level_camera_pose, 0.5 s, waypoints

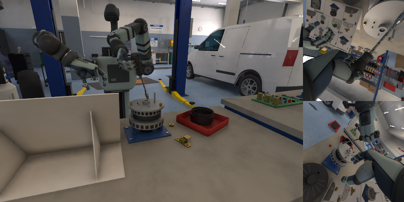R -224 142 602, 21 98 4, 96 -22 19, 53, tips 13 7 104, 20 72 105, 6 72 106, -8 34 55. L -63 62 649, 86 7 -51, 47 -50 73, 26, tips 14 -16 105, 19 -55 105, 3 -54 105, -10 -54 102. Base. Camera 384, 0 33 95, 100 -1 0
R444535400521598504596478519053t500500500i500500500m500500500r500500500 L484516412586507449547450573026t500500500i500500500m500500500r500500500 B500500500

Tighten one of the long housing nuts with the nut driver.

R444535401521598504596478519053r500500499 L486516414587506451545450574011t503466487i498521491m500509497r500504498
